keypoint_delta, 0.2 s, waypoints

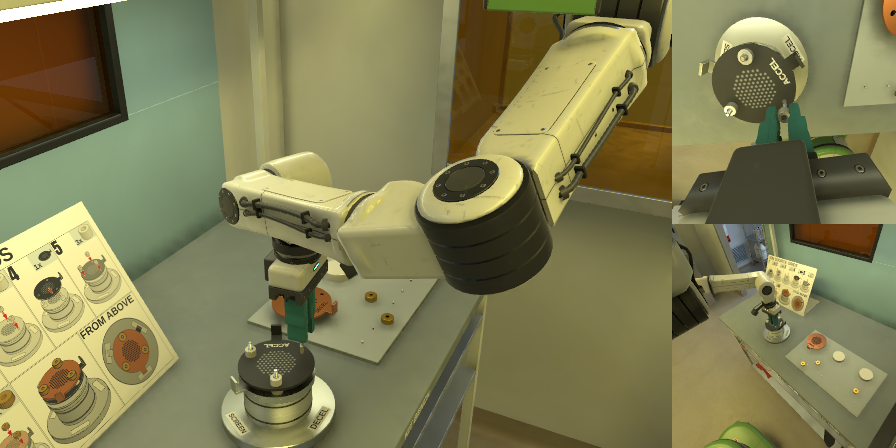R -50 550 757, 0 100 1, 35 -1 94, 14. Base. Camera 688, 0 45 89, 100 0 0

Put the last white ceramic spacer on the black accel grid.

R500507500501501504498501496 B500500500
